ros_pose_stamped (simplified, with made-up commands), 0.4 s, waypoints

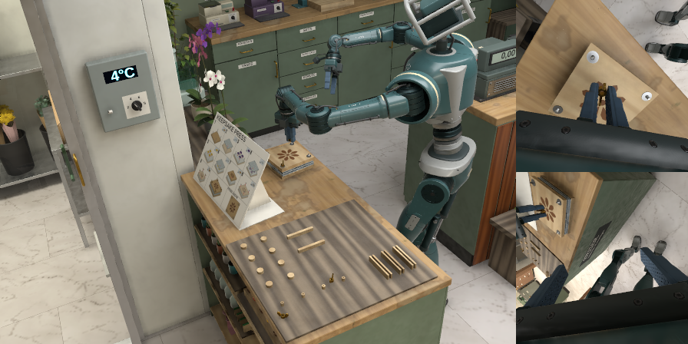R 526 -93 1070, -16 55 -82, 19 -80 -57, 110. L 549 214 966, -2 -5 -100, -100 5 2, 13. Base. Camera -494 1814 2034, 51 -67 -54, -82 -56 -9
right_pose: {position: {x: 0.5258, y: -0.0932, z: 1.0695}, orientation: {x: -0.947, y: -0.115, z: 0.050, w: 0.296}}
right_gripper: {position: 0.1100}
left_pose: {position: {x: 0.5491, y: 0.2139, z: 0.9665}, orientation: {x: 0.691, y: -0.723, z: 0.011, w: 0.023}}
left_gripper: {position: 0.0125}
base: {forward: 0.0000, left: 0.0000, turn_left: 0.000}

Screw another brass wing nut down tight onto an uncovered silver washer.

right_pose: {position: {x: 0.5258, y: -0.0933, z: 1.0694}, orientation: {x: -0.947, y: -0.115, z: 0.050, w: 0.296}}
left_pose: {position: {x: 0.5683, y: 0.1868, z: 0.9584}, orientation: {x: 0.728, y: -0.686, z: 0.004, w: 0.000}}
left_gripper: {position: 0.0000}
